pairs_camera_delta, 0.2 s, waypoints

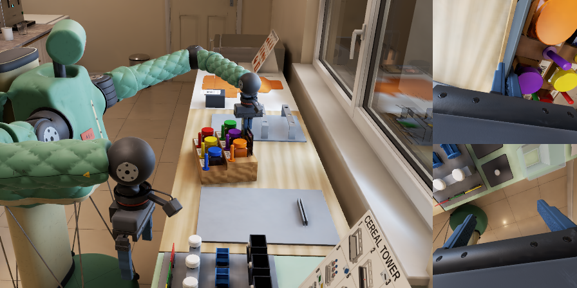R -158 219 861, -2 90 43, -17 42 -89, 110. L 127 -49 1775, -2 90 43, -99 5 -16, 3. Base. Camera 860, 2 -90 -43

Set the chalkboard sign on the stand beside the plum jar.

R: position x=+0 y=+0 z=+0 rotation rx=+0.0 ry=+0.0 rz=+0.0 | L: position x=+0 y=+1 z=+1 grip=+15 | base forward=+0 left=+0 turn_left=+0.0
